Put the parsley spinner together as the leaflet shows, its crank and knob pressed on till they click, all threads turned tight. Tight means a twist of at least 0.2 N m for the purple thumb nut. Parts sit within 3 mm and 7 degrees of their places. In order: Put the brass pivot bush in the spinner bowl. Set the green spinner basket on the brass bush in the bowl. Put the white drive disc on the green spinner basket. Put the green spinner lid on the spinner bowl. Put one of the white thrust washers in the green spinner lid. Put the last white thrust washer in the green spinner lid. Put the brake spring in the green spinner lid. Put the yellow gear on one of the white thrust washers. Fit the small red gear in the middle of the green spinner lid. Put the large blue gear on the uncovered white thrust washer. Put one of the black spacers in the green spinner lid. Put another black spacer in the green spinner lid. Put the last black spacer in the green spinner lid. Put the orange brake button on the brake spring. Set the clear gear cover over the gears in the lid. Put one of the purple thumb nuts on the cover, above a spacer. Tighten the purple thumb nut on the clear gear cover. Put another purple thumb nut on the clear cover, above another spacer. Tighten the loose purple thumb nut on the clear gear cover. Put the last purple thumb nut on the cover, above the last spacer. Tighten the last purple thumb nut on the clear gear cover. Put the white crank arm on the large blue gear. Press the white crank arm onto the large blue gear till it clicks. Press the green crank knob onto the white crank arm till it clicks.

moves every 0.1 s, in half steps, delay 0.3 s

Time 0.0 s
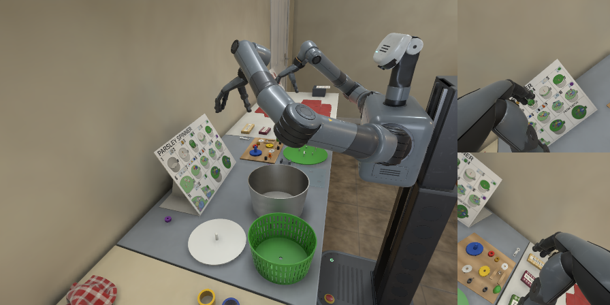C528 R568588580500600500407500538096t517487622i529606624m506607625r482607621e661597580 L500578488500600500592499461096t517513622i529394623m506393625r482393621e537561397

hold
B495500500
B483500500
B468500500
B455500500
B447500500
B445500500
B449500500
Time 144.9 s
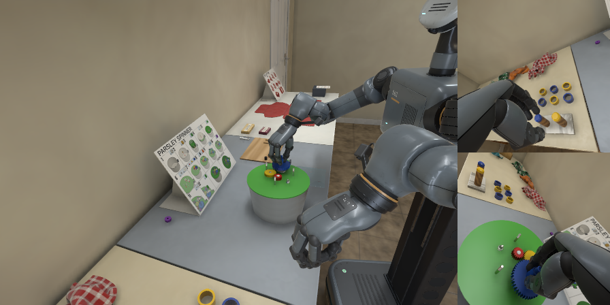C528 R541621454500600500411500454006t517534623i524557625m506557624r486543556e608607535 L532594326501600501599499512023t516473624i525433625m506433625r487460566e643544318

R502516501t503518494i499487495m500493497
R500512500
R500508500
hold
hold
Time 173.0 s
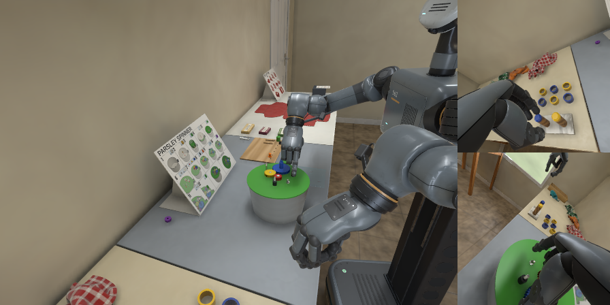C528 R551620444501600500458500409071t517487622i529605624m506544575r487540566e604599539 L532594326501600501599499512023t516473624i525433625m506433625r487460566e643544318

R509518600498476499500t500511500i499493499
R510524607500476500500t500513500i499492499
R510528607501476498500t500516500i499490500
R511530605501474498500t500512500i499489500
R509530604501474498500t500508500i499488500
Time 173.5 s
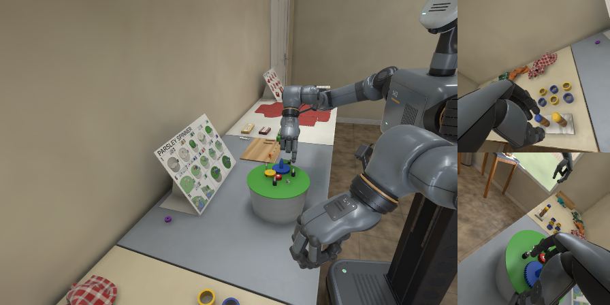C528 R552617460500600500470500405044t517507624i528591625m506544575r487541566e612596548 L532594326501600501599499512023t516473624i525433625m506433625r487460566e643544318

R509530604501476498500t500501500i499488500
R510532607501476498500i499494500
R510534607501474498500t500502500i499494500
R510534607501474498500i500496499m500500499
R509534604503476499500t500501500i500497500
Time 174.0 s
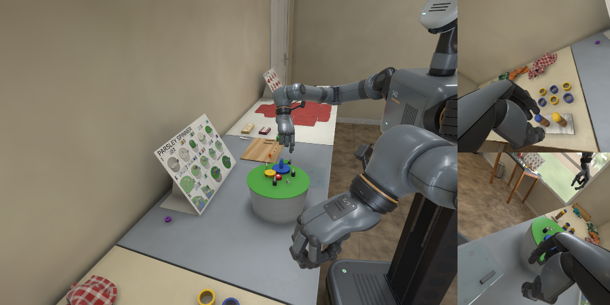C528 R555626492500600500494500400018t517523624i526572625m506544575r487540566e627593559 L532594326501600501599499512023t516473624i525433625m506433625r487460566e643544318

R509534604503476499500t500503499i500496499
R509534604501476498500t500501500i500500501
R509532604501476498500i500501500m500500501
R509532604501476498500t500499500
R510534603502476501500
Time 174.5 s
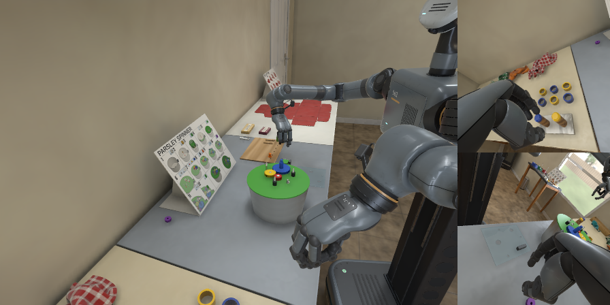C528 R557635520500600500517500402013t517526623i525566625m506544574r487541566e635591562 L532594326501600501599499512023t516473624i525433625m506433625r487460566e643544318

R508534602502476501500
R508532602503476499500e477490497
R509532600503476499500e472478499
R508530595503478499500e469478497
R507526584503480499500e466480494
